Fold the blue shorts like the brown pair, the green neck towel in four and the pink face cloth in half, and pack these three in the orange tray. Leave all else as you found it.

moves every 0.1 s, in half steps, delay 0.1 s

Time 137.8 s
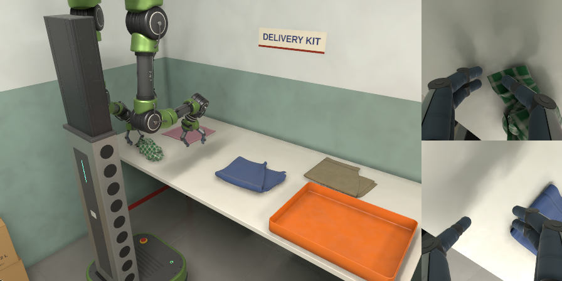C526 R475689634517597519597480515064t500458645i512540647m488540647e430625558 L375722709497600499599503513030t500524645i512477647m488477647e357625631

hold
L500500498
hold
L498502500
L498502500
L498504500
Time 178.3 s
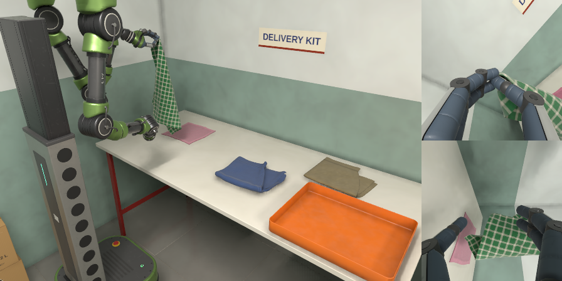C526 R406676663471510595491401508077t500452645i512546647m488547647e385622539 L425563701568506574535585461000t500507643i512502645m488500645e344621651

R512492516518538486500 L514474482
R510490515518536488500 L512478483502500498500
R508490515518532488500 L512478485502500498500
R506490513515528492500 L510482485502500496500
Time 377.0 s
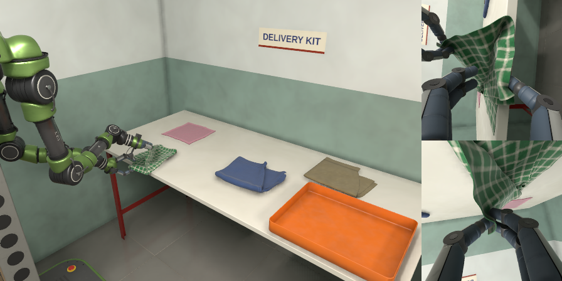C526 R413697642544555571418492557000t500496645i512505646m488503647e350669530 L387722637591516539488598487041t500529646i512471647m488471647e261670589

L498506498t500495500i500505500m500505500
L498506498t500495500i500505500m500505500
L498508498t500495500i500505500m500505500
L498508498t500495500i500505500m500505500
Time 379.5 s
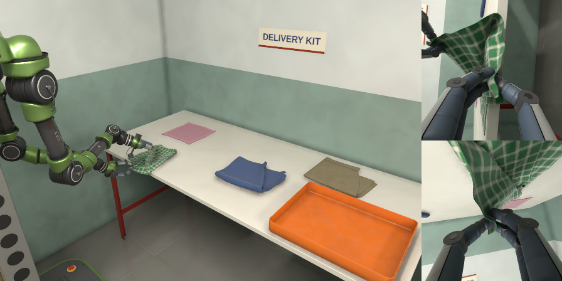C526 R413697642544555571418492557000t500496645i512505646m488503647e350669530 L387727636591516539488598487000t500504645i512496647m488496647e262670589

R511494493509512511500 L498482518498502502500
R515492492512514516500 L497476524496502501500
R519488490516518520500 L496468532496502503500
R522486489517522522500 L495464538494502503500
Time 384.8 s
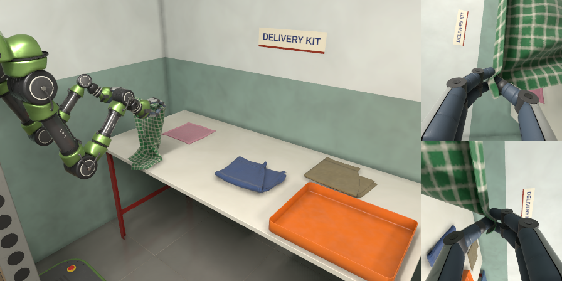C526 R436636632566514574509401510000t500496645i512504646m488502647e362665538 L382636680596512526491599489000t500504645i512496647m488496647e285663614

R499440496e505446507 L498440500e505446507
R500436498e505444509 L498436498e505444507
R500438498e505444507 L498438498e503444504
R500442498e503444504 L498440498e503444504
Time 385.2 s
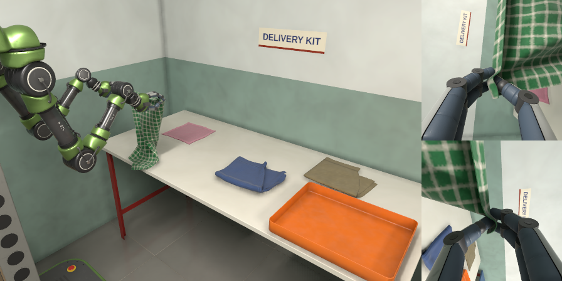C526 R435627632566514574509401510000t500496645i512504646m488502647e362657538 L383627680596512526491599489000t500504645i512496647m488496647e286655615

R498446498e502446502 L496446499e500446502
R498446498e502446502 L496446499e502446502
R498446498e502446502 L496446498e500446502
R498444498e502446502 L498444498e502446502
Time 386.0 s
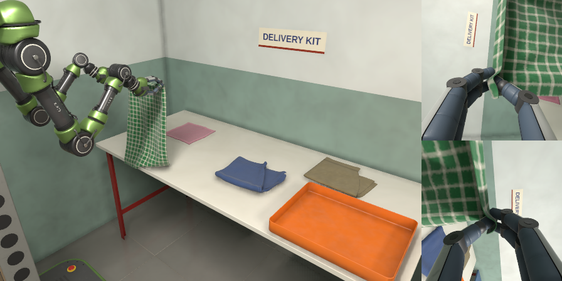C526 R436608632566514574509401510000t500496645i512504646m488502647e362639539 L383608680596512526491599489000t500504645i512496647m488496647e286637615

R499446496e500446500 L496446498e500446502
R499446496e502446502 L496444498e502446502
R498448498e502448502 L496446498e500448502
R498454498e498450498 L498454498e498450500
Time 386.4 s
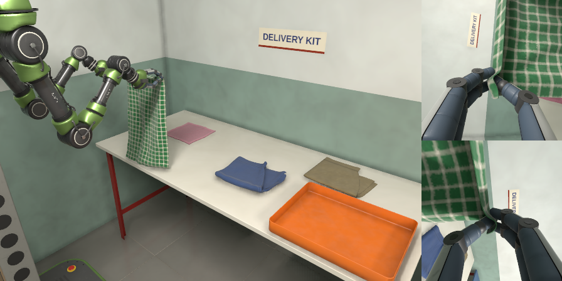C526 R436599632566514574509401510000t500496645i512504646m488502647e362630539 L383599680596512526491599489000t500504645i512496647m488496647e286628615

R498466498e497456496 L498468498e497456496
L498482498
hold
hold
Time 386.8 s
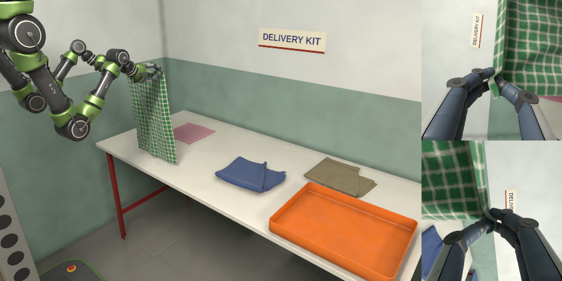C526 R436593632566514574509401510000t500496645i512504646m488502647e362622538 L383593680596512526491599489000t500504645i512496647m488496647e285620614

hold
hold
hold
hold
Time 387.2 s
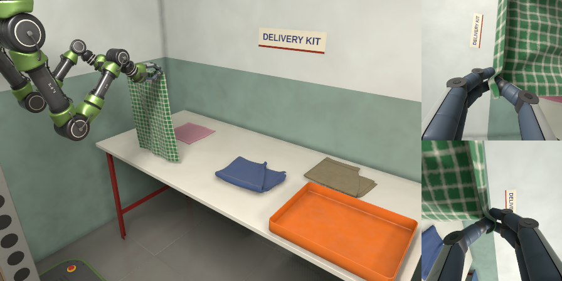C526 R436593632566514574509401511000t500496645i512504646m488502647e362622538 L383593680596512526491599489000t500504645i512496647m488496647e285620614

hold
hold
hold
hold
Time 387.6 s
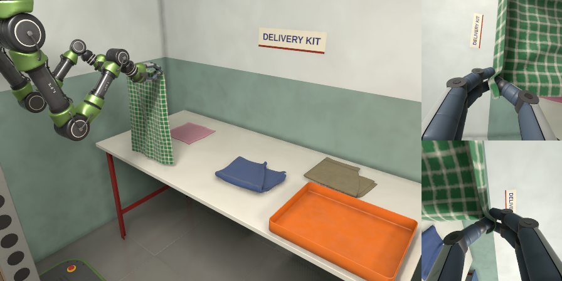C526 R436593632566514574509401510000t500496645i512504646m488502647e362622538 L383593680596512526491599489000t500504645i512496647m488496647e285620614

hold
hold
hold
hold
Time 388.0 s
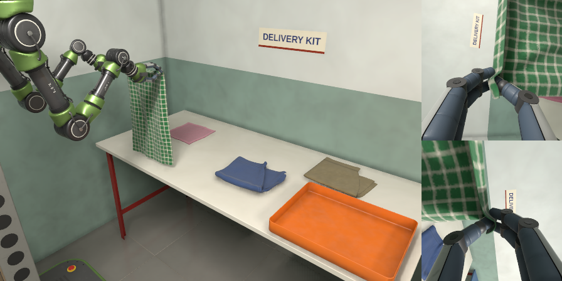C526 R436593632566514574509401510000t500496645i512504646m488502647e362622538 L383593680596512526491599489000t500504645i512496647m488496647e285620614

hold
hold
hold
hold
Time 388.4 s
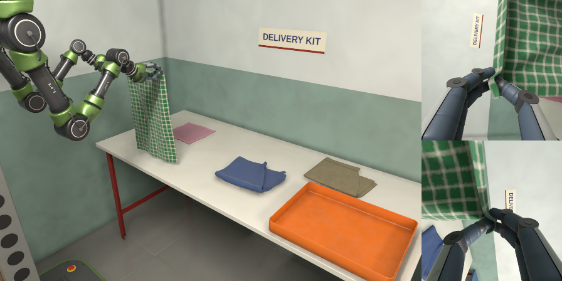C526 R436593632566514574509401510000t500496645i512504646m488502647e362622538 L383593680596512526491599489000t500504645i512496647m488496647e285620614

hold
hold
hold
hold
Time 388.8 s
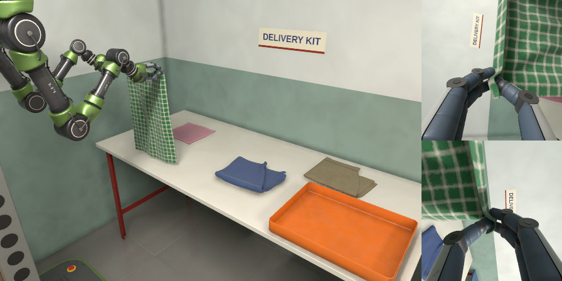C526 R436593632566514574509401510000t500496645i512504646m488502647e362622538 L383593680596512526491599489000t500504645i512496647m488496647e285620614

hold
hold
hold
hold
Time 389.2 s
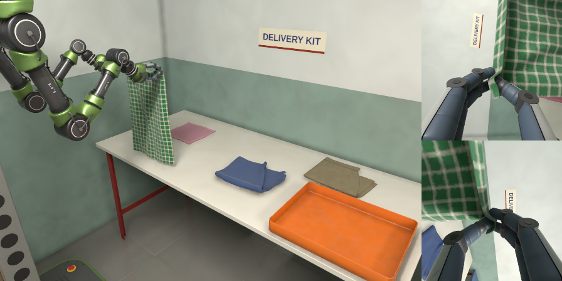C526 R436593632566514574509401510000t500496645i512504646m488502647e362622538 L383593680596512526491599489000t500504645i512496647m488496647e285620614

hold
hold
hold
hold
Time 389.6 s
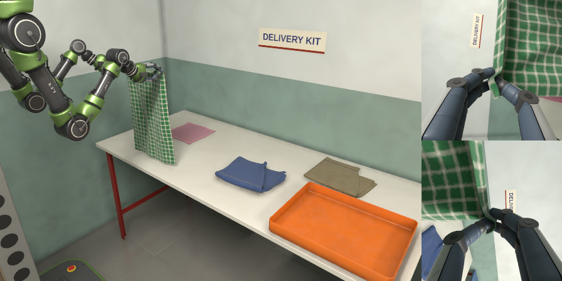C526 R436593632566514574509401510000t500496645i512504646m488502647e362622538 L383593680596512526491599489000t500504645i512496647m488496647e285620614

hold
hold
hold
hold
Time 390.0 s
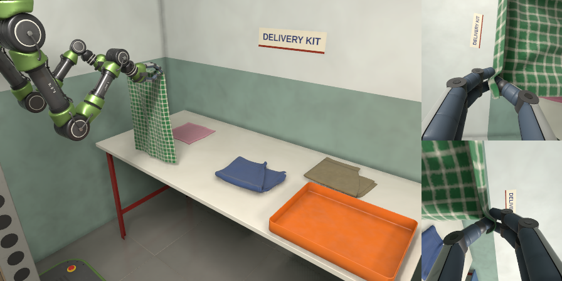C526 R436593632566514574509401510000t500496645i512504646m488502647e362622538 L383593680596512526491599489000t500504645i512496647m488496647e285620614

hold
hold
hold
hold
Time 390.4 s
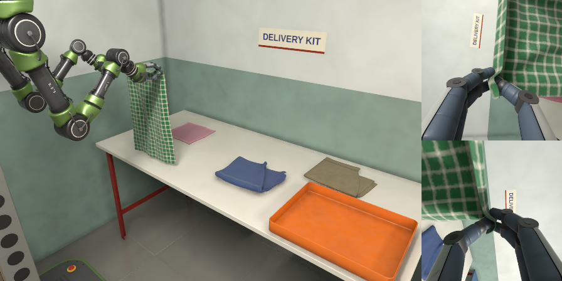C526 R436593632566514574509401510000t500496645i512504646m488502647e362622538 L383593680596512526491599489000t500504645i512496647m488496647e285620614

hold
hold
R495498493 L493498495
R490498487502500498500 L487498488502500498500
R482498480 L480498481
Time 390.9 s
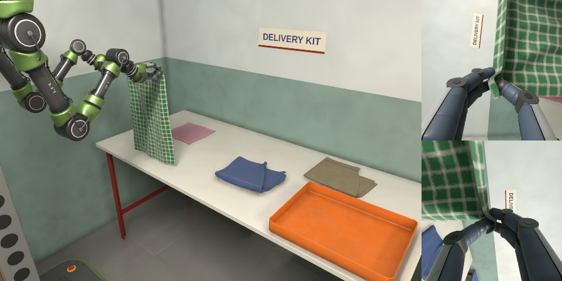C526 R435593632566514574509401510000t500496645i512504646m488502647e362622538 L382593680596512526491599489000t500504645i512496647m488496647e285620614

R477500473504500497500 L473498472504500497500
R470498466505500495500 L468498468505500495500
R467500459507502495500 L463500461507500493500
R463498457507502493500 L461500459507500493500
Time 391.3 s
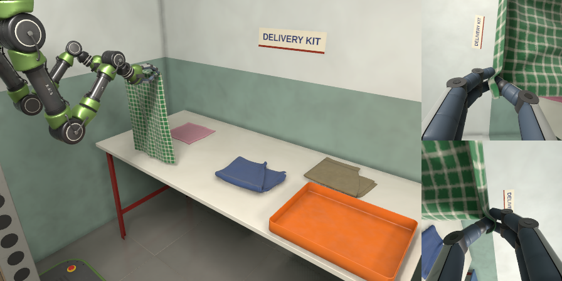C526 R431593628566511575507401508000t500496645i512504646m488502647e358624533 L378593675596509527493599492000t500504645i512496647m488496647e282622610

R463500457507500493500 L461500459507502495500
R463500457507500493500 L461500459507500495500
R463500457507500495500 L461500459507500495500
R463500457507500495500 L459502458507500493500
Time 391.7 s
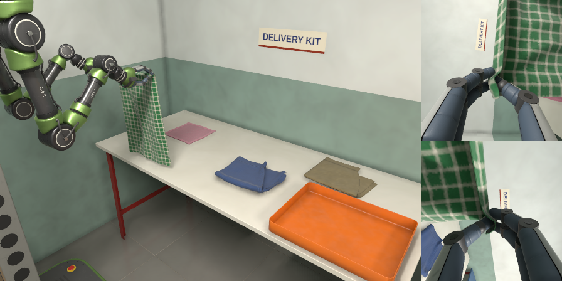C526 R425593621566506575504400504000t500496645i512504646m488502647e352626525 L372593669596505527496600495000t500504645i512497647m488496647e275625603

R461500457507500493500 L459500458507502493500
R461500457507500493500 L459500458507502493500
R461500457507500493500 L459500458507500493500
R463500455507502493500 L461500459507500495500
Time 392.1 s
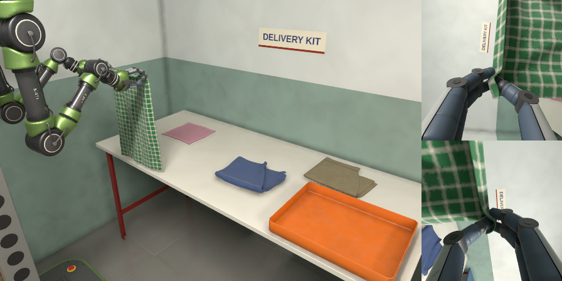C526 R419593614566501575500400501000t500496645i512504646m488502647e345626515 L366593662597500526500600499000t500504645i512497647m488496647e268626595

R465500457507502493500 L461500459509500495500
R467502459507500495500 L464500463507500495500
R470500466507500495500 L468500468507500495500
R477500473 L473500474
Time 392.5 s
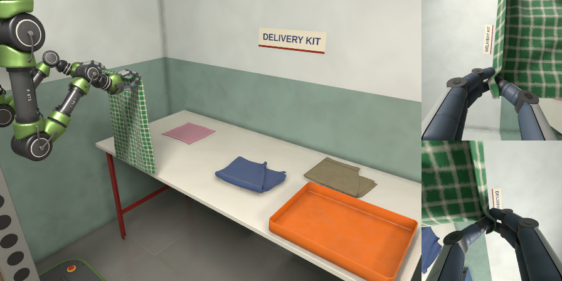C526 R413594607566496575497400497000t500496645i512504646m488502647e339625504 L360593655596496526503600503000t500504645i512497647m488496647e261626586

R482498480 L480500481504500497500
R490500487502500498500 L487500488
hold
hold
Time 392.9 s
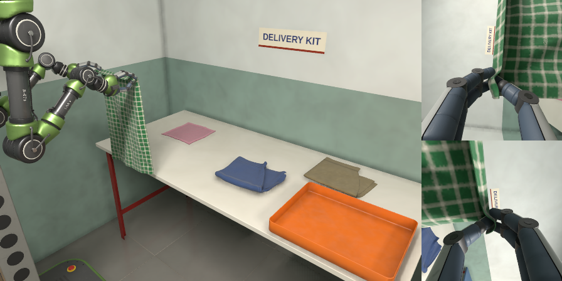C526 R410594604566493575496400495000t500496645i512504646m488502647e336624498 L357594652596494526505600505000t500504645i512497647m488496647e256625581

L498500500500500500500
R499508496498500502500 L496510498498500502500
R497522494496500503500 L493522495496500503500
R493540491493500507500 L491540493491500507500
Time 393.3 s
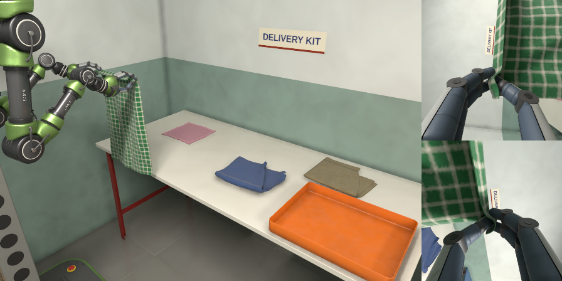C526 R410594604566494575496400495000t500496645i512504646m488502647e335624497 L357594652596495526504600505000t500504645i512497647m488496647e256625580

R491556489491500509500 L489556491489500509500
R492574487486500512500 L489574489486500512500
R492588487482500514500 L489588489484500516500
R493596489482502516500 L491596491482500518500
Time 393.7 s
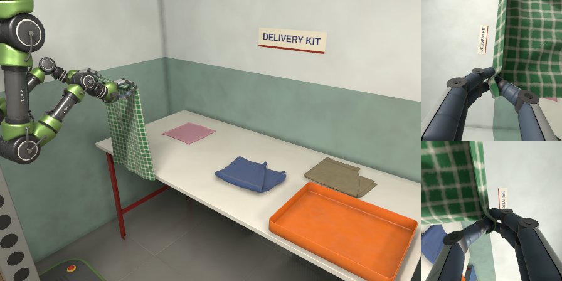C526 R409604603566502575501400501000t500496645i512504646m488502647e334623494 L356604651596502526499600498000t500504645i512497647m488496647e254625577

R495600493480502518500 L493600495482500518500
R497600496479500520500 L494600497479500520500
R500598498477500521500 L496602499479500520500
R502598500477500521500 L498600502477500521500
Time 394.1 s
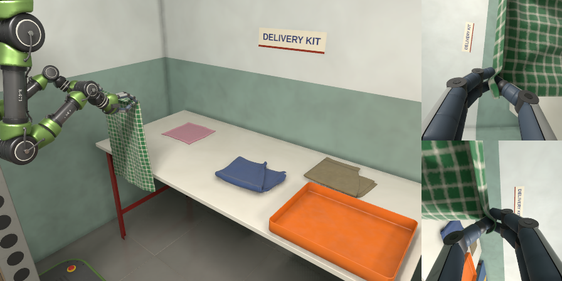C526 R408621602566517574511401513000t500496645i512504646m488502647e332622492 L355621650596514525489598487000t500503645i512496647m488496647e252624575

R504598502477500521500 L499600504477500521500
R504600502475500521500 L501600504477500523500
R506598503475500521500 L503598506477500521500
R505590505477500519500 L505590507479500520500
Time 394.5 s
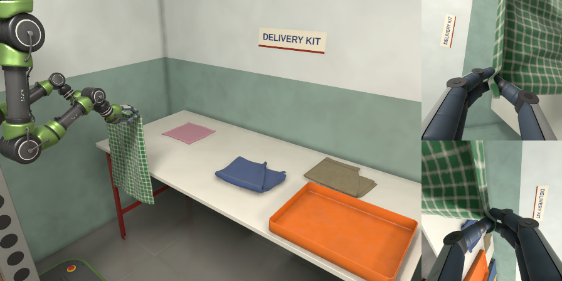C526 R409638602562534570523406526000t500496644i512505646m488503647e334623496 L355638650593529522477594474000t500503645i512496647m488496647e253625577

R507578505482500518500 L505578507482500518500
R505560505486500514500 L503560506484500514500
R504544502489500511500 L501546504489500511500
R502526500 L499526504
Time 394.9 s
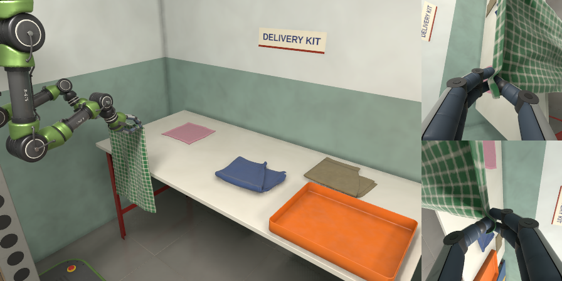C526 R410651604558547566532412535000t500496644i512505646m488503647e336624501 L356652651590540519469588465000t500503645i512496647m488496647e257625581

L498512500498500504500
hold
hold
hold
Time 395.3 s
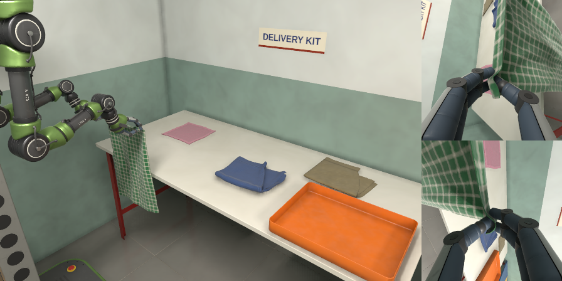C526 R410654604558550565533413537000t500496644i512505646m488503647e337625502 L356654652589542518467587463000t500503645i512496647m488496647e258626582

hold
hold
hold
hold
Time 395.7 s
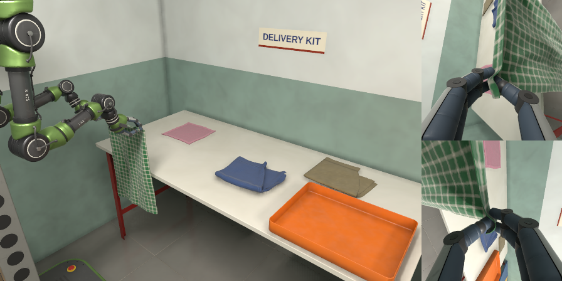C526 R410654604557550565533413537000t500496644i512505646m488503647e337625502 L356654652589542518467587463000t500503645i512496647m488496647e258626582

hold
hold
hold
hold
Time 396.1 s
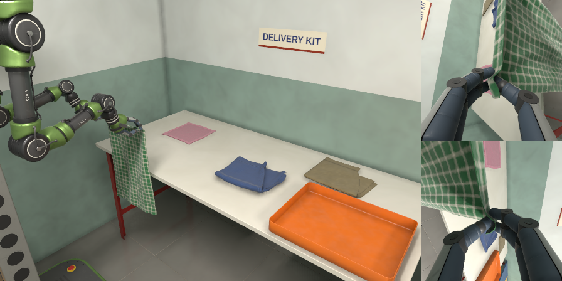C526 R410654604557550565533413537000t500496644i512505646m488503647e337625502 L356654652589542518467587463000t500503645i512496647m488496647e258626582

hold
hold
hold
hold
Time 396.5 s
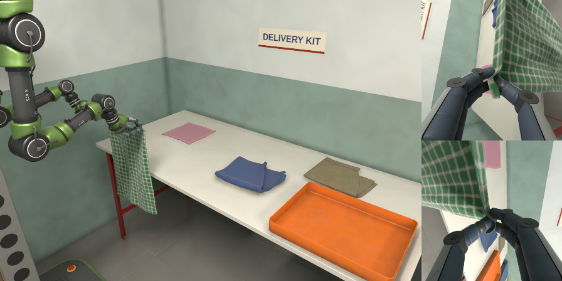C526 R410654604557550565533413537000t500496644i512505646m488503647e337625502 L356654652589542518467587463000t500503645i512496647m488496647e258626582

hold
hold
hold
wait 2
B505500500
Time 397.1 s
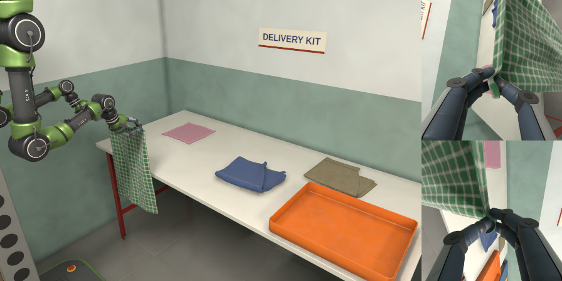C526 R410654604557550565533413537000t500496644i512505646m488503647e337625502 L356654652589542518467587463000t500503645i512496647m488496647e258626582

B515500500
B528500500
B538500500
L509506511 B547500500
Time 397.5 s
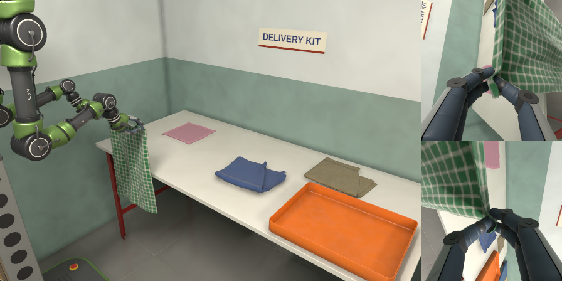C526 R412653606558549565533413537000t500496644i512505646m488503647e341625506 L359653654589541518467587463000t500503645i512496647m488496647e261626586

B553500501
B558500501
B559500501
B558500500
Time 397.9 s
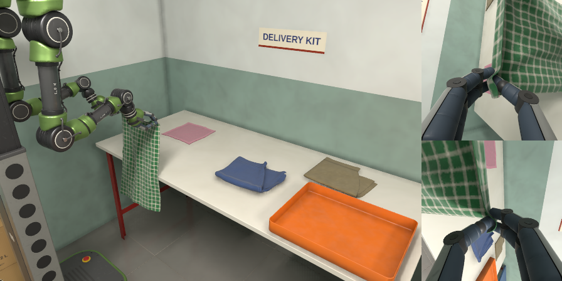C526 R427654624557550565533413537000t500496644i512505646m488503647e355625522 L374654672589542518467587463000t500503645i512496647m488496647e275626602

B555500500
B550500500
B543500500
B534500500
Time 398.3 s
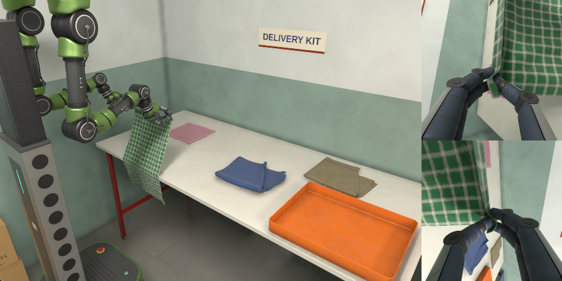C526 R443654641557550565533413537000t500496644i512505646m488503647e370625539 L389654689589542518467587463000t500503645i512496647m488496647e291626619

B523500500
B512500500
hold
hold
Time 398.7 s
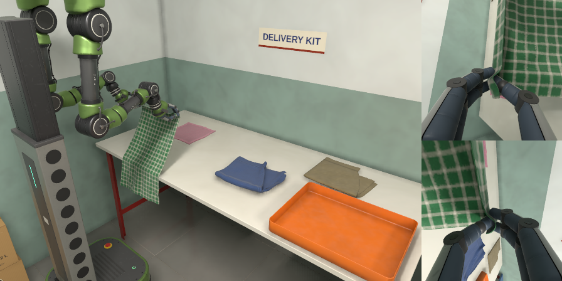C526 R450654649557550565533413537000t500496644i512505646m488503647e377625547 L397654697589542518467587463000t500503645i512496647m488496647e297626626

hold
hold
hold
hold
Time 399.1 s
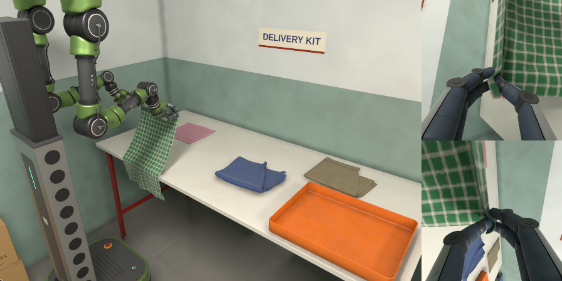C526 R449654648557549565533413537000t500496644i512505646m488503647e377625547 L395654696589541518467587463000t500503645i512496647m488496647e297626626

hold
hold
hold
hold
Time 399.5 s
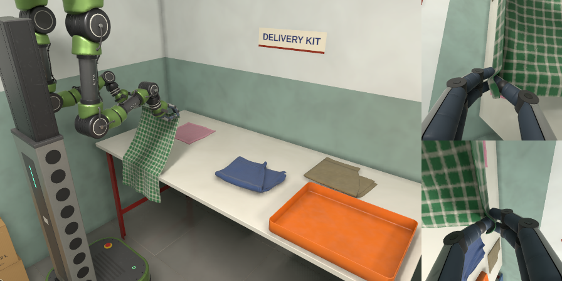C526 R450654649557550565533413537000t500496644i512505646m488503647e378625547 L396654697589542518467587463000t500503645i512496647m488496647e298626627

hold
hold
R500500500 L500500500
hold
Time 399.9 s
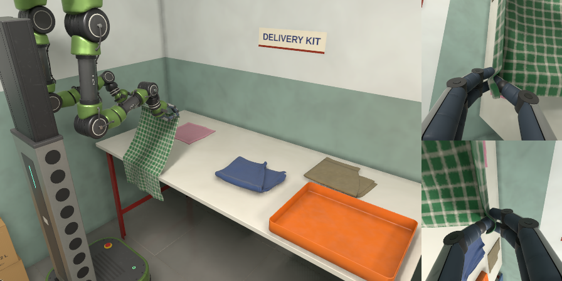C526 R450654648557550565533413537000t500496644i512505646m488503647e378625547 L396654696589542518467587463000t500503645i512496647m488496647e298626627

R504502502 L502502502
R507504507498500502500 L507504507498500502500
R516510516495500505500 L516510516495500505500
R523514523493500507500 L523514525493500507500
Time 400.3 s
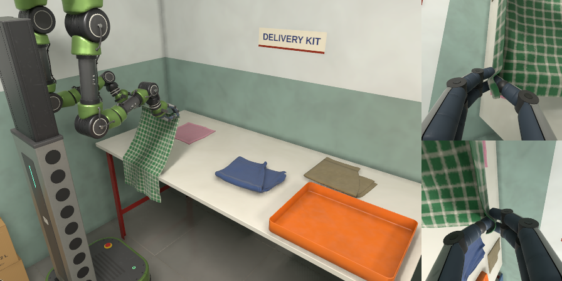C526 R450654649557550565533413537000t500496644i512505646m488503647e378625548 L397654697589542518467587463000t500503645i512496647m488496647e298626627

R532520532491500509500 L530520534491500509500
R537524539489500509500 L535524539489500509500
R539526541489500511500 L539526541487500510500
R539526541487500510500 L539526541487500510500
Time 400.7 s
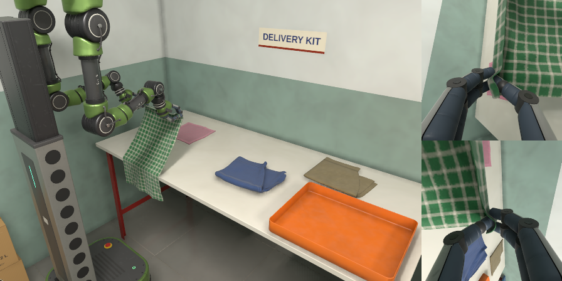C526 R455658654555556562537417542000t500496644i512505646m488503647e383626556 L401658702587547516463583458000t500503645i512496647m488496647e304626634

R539524541487500510500 L539526541488500513500
R539524541487500510500 L539526541489500511500
R536524537489500511500 L535524539489500511500
R532522532491500509500 L530520534491500509500
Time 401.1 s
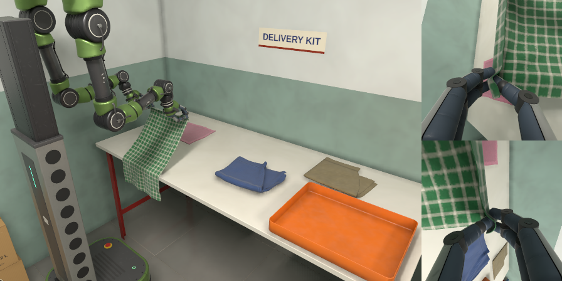C526 R462663662551564558542423548000t500496644i512505646m488503647e391626568 L408663709584553512458577453000t500503645i512496647m488496647e313625645

R525516525493500507500 L523516527493500507500
R518510518495500505500 L518510518495500505500
R509504509 L509506509
hold
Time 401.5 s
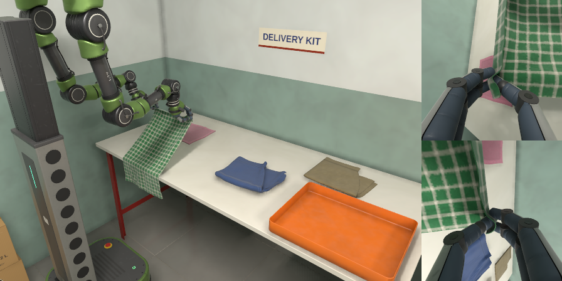C526 R466666667548569555546427551000t500497644i512505646m488503647e397624575 L413666714581557509454573449000t500503645i512496647m488497647e319623652

hold
hold
hold
hold
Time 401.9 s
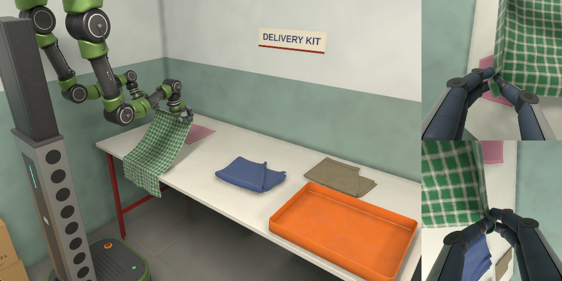C526 R467667667548569554546428552000t500497644i512505646m488503647e398624576 L414667715581558509454572448000t500503645i512496647m488497647e320623653

hold
hold
hold
hold
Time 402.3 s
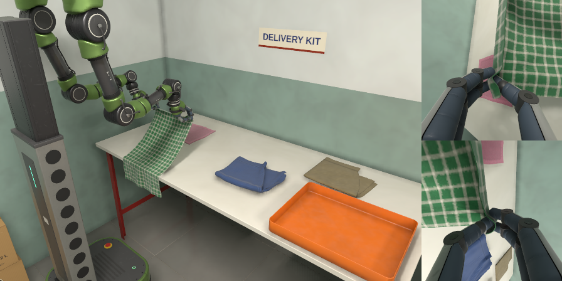C526 R467667667548569554546428552000t500497644i512505646m488503647e398624576 L414667715581558509454572448000t500503645i512496647m488497647e320623653

hold
hold
hold
hold
